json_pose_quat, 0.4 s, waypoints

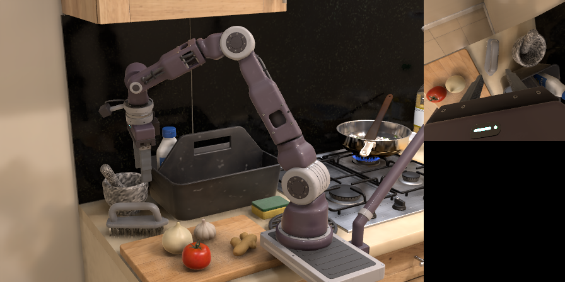R 454 249 1083, 18 -8 -98, 97 -15 19, 60. Camera -859 740 1602, 84 -44 -31, -47 -88 -2
{"arm": {"position": [0.454, 0.249, 1.083], "rotation": [0.091, 0.757, 0.646, 0.043], "gripper": 0.060}}

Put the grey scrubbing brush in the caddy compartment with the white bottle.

{"arm": {"position": [0.489, 0.286, 1.019], "rotation": [0.022, 0.849, 0.521, 0.083]}}
